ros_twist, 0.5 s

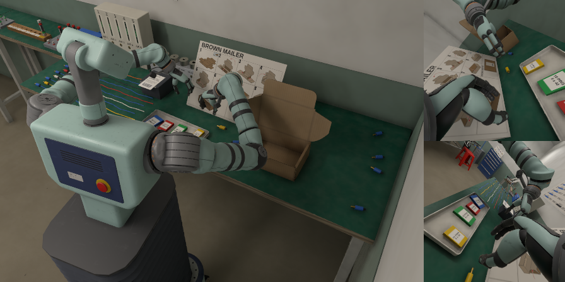R 516 -115 131, 6 7 -100, 31 95 8, 44, tips 13 11 105, 18 68 105, 4 68 105. L 593 39 126, 0 0 -100, -17 99 0, 34, tips 13 -16 105, 17 -63 105, 3 -62 105. Base. Camera -497 -596 1037, 65 31 -70, 38 -92 -5

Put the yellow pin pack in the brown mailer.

right_twist: {linear: {x: -0.002, y: -0.004, z: 0.001}, angular: {x: 0.00, y: 0.00, z: 0.00}}
right_gripper: {position: 0.044}
right_thumb: {thumb_x: 0.000, thumb_y: 0.000, thumb_z: 0.000}
right_index: {index_x: 0.000, index_y: 0.000, index_z: 0.000}
right_middle: {middle_x: 0.000, middle_y: 0.000, middle_z: 0.000}
left_twist: {linear: {x: -0.002, y: -0.004, z: 0.002}, angular: {x: 0.00, y: 0.00, z: 0.00}}
left_gripper: {position: 0.035}
left_thumb: {thumb_x: 0.000, thumb_y: 0.000, thumb_z: 0.000}
left_index: {index_x: 0.000, index_y: 0.000, index_z: 0.000}
left_middle: {middle_x: 0.000, middle_y: 0.000, middle_z: 0.000}
cmd_vel: {linear: {x: 0.026, y: 0.051}, angular: {z: 0.040}}
